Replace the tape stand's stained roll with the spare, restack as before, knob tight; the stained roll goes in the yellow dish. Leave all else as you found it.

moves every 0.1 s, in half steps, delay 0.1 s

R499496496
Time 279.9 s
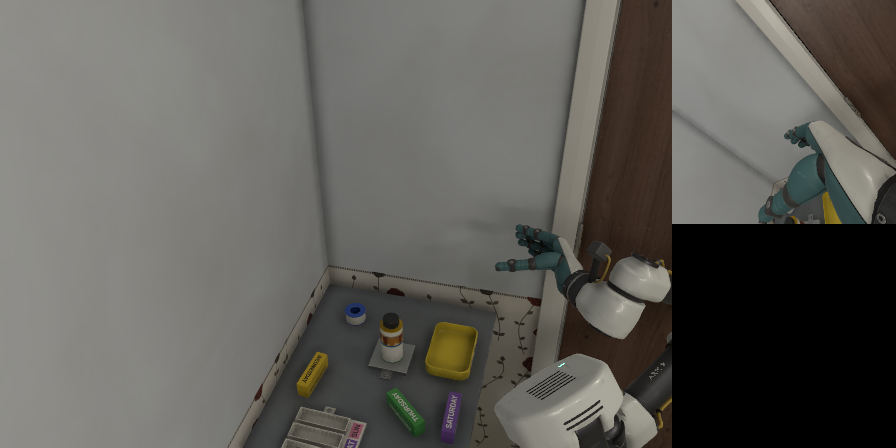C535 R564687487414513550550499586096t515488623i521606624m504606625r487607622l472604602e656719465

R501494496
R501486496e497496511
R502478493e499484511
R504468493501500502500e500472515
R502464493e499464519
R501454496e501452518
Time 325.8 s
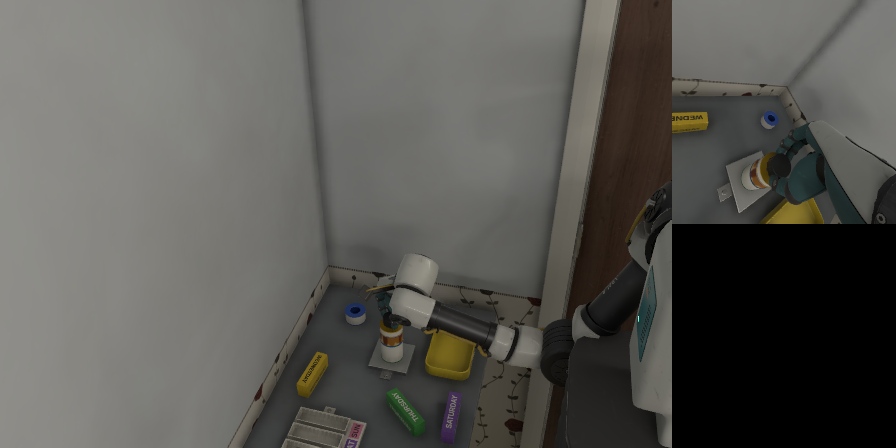C535 R509752515500600500460500592027t517525624i524568625m506567625r491540559l479540554e588725457

R501492498500386500500t500528490i498485495
R501492498500390500500t499526491i498486496m499487495l500501499
R501492498498388501500t499525492m499488495r499501499l500501499
R501492498498388501500
R502492499498390501500r499501499
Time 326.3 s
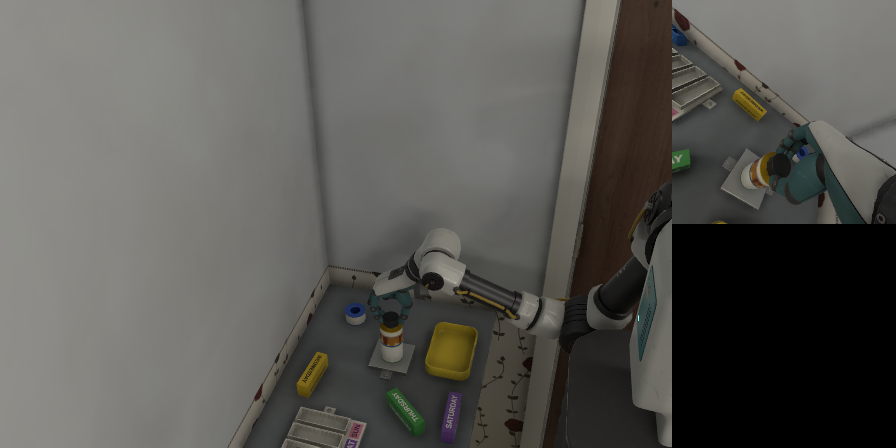C535 R509752515501600501403500523028t517525624i524568625m506568625r490541557l478541551e601726475

R502492499498402501500
R502492499498420499500t500527490i497485495m500486494r500502499
R503494497498450499500t501531489i497483495m500484494
Rt502533487i497482494m500483493
Rt502536486i498481494m500482492
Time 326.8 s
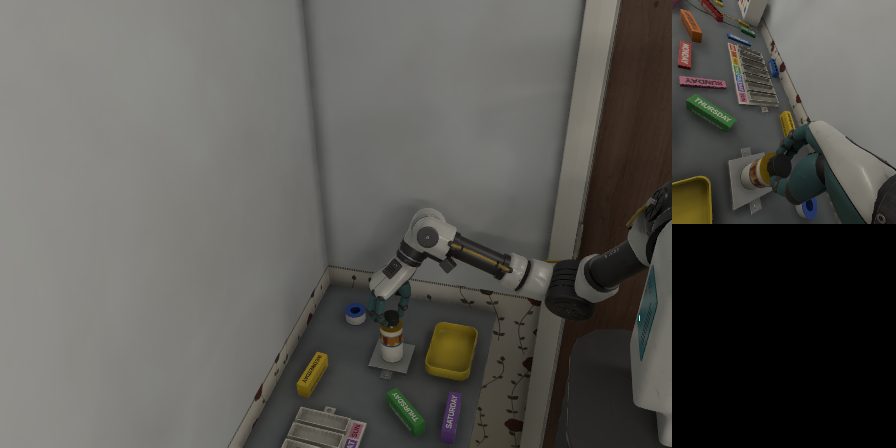C535 R509751515500600501412500452028t515525624i524568625m506568625r490543556l478542551e597718491

hold
hold
Rt504534487i496483495
R502496499t504531489i496485495m498484493
R502486499t505529490i497486496m498485494
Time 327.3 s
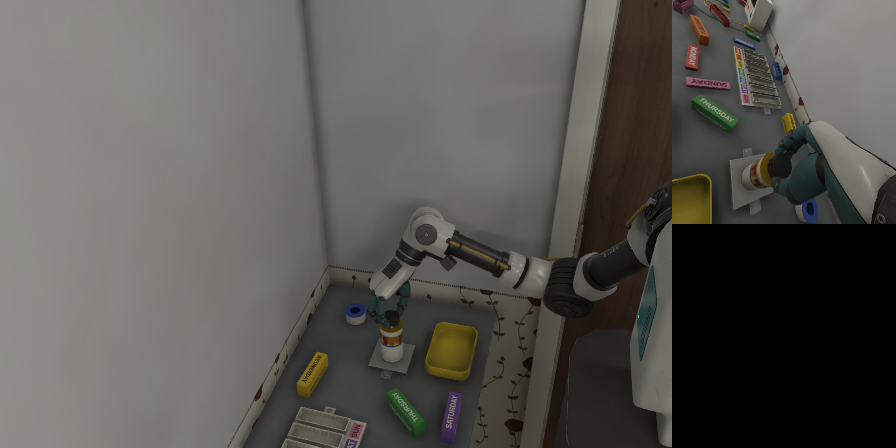C535 R509751515500600500413500450027t513525624i525567625m507568625r490543556l478542551e597717492

R501472498t504528491
R494456487t503527491m500486495
R486454473i498486496
R469486453t503527491
R458526435
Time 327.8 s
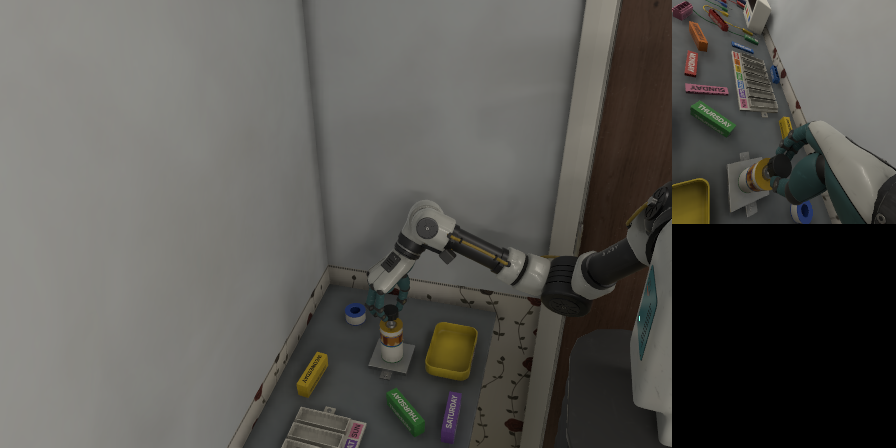C535 R508745513500600500413500450028t515525624i524567625m506568625r490543556l478542551e595717492

R451560425
R451568425t503529490i497485495m500485494
R454576428t503530490
R460580435
R474588455m499485494
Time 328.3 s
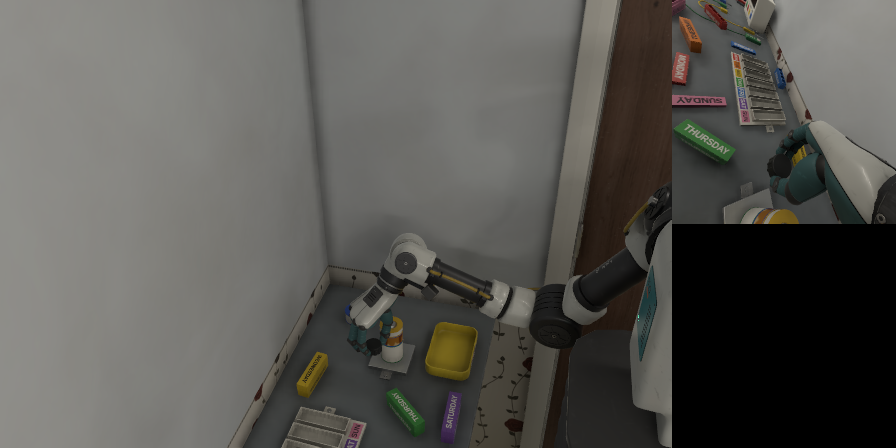C535 R497758497500600500413500450028t515525624i524567625m507568625r490543556l478542551e585721474

R486592475
R497576490
R501554496
R501534498
R501522498
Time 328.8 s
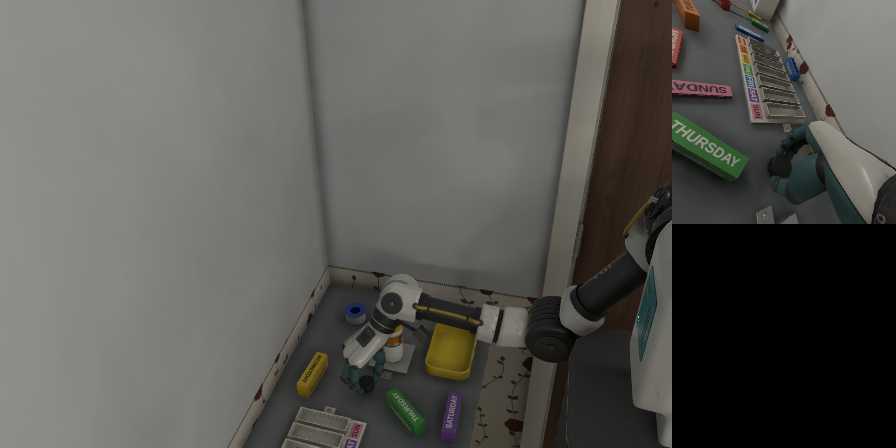C535 R493778491500600500413500450028t515525624i524567625m506568625r490543556l478542551e582721468

R499510498
hold
hold
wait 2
Rt503523493i498488497m500489496
R501498498500498500500t501508498i499496499m500496499
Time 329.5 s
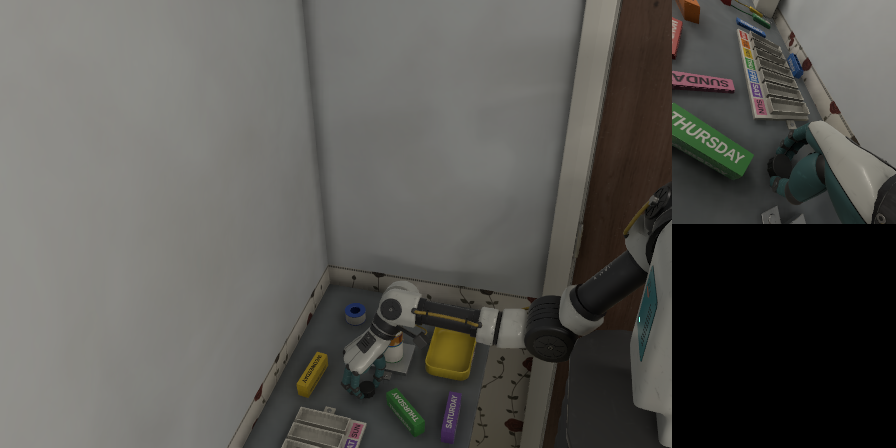C535 R493781491500600500413500450028t515525624i524567625m506567625r490543556l478542551e582721468

Rt500499500i500501500m500501500
R501498498500496500500t499497500i500503500m500503500
Rt499496500i500505500m500505500
R501496498t500485500i500517500m500517500r500498504l500499504
R501484498t500478500i500523500m500523500l500499503
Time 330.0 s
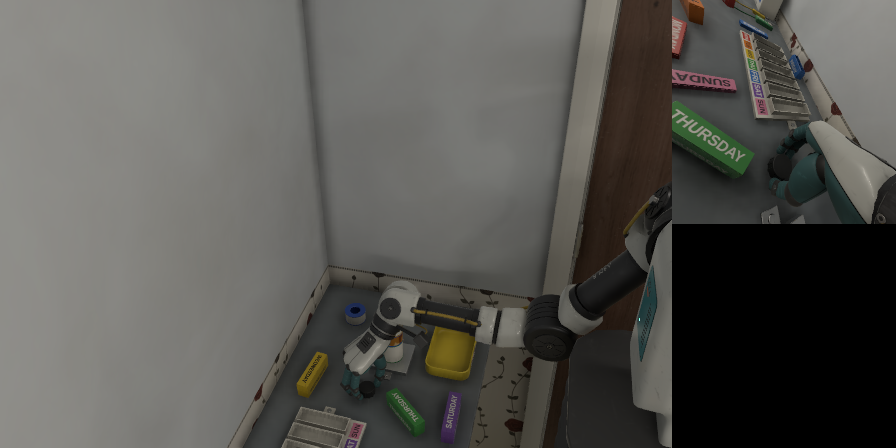C535 R493781491500600500414500448037t515520624i524572626m506572625r490543556l478542551e581721468

R501468498t500483500i500517500m500517500r500498507l501498506
R502442499r500500504l500499503
R505418503t500498500r500500504l500500503
R513400515502504501500l500500502
R523396527504506501500t500501500r500500502l501499502
